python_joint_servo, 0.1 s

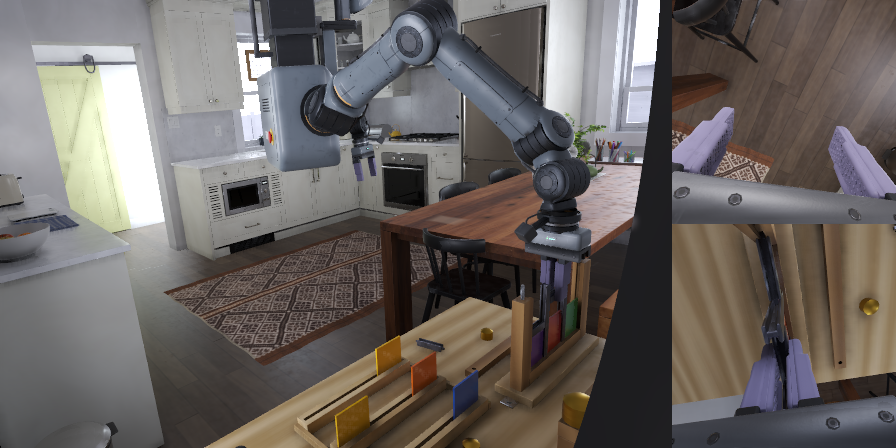R joints -26 120 -35 86 -28 31 78, 297 -713 155, 0 0 -100, -40 91 0, 12. L joints -15 105 6 131 -66 5 -97, 347 388 219, 10 -9 -99, -79 -61 -2, 94. Torso joints 598. Base. Camera -281 -1336 520, 26 93 -26, 95 -29 -8
right.servo_j([-0.447, 2.100, -0.607, 1.496, -0.480, 0.542, 1.362])
right.gripper.move(0.012)
left.servo_j([-0.262, 1.836, 0.106, 2.283, -1.144, 0.085, -1.697])
left.gripper.move(0.094)
torso.move(0.598)
base.move(0.000, 0.000, 0.000)

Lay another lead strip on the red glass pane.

right.servo_j([-0.518, 2.053, -0.550, 1.467, -0.474, 0.507, 1.356])
right.gripper.move(0.000)
left.servo_j([-0.263, 1.835, 0.106, 2.283, -1.143, 0.085, -1.698])
